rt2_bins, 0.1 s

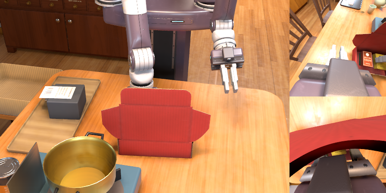R 507 -9 78, 6 1 -100, 6 -100 -1, 66. L 457 253 201, 81 15 -56, 12 -99 -10, 14. Base. Camera 1401 121 789, -82 -11 -56, -13 99 -1

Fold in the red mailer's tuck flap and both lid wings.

0 126 125 133 132 118 128 76 130 122 130 127 127 128 222 128 128 128
